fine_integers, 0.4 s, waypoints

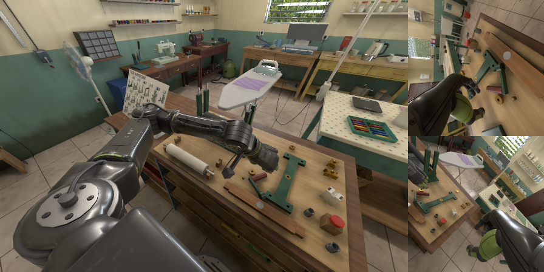R 350 -327 350, 0 0 -100, 97 25 0, 25, tips 15 19 124, 15 75 125, 6 43 74, -10 40 66, -21 39 60. L 468 61 108, 55 17 -82, -11 99 13, 35, tips 15 -22 124, 24 -72 125, 7 -72 125, -10 -40 66, -21 -39 60. Base. Head 36 42. Camera 90 47 533, 60 43 -67, 58 -81 0
35003,-32697,35048,19195,24859,13,2538,1458,1893,12406,1523,7533,12502,637,4328,7437,-981,4000,6602,-2144,3922,5976,46830,6094,10756,-904,25444,2064,3492,1480,-2193,12428,2369,-7154,12546,659,-7216,12499,-996,-4009,6586,-2088,-3921,5974,0,0,0,6221,7328

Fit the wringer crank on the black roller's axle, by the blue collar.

34924,-32589,35113,19153,24889,77,2558,1467,1873,12407,1439,7553,12497,635,4329,7447,-986,3997,6566,-2085,3938,5919,47589,4177,8256,4834,28249,2096,3621,1488,-2088,12425,2366,-7188,12543,657,-7273,12497,-1002,-4006,6592,-2076,-3960,6000,-4,29,2,6146,7328
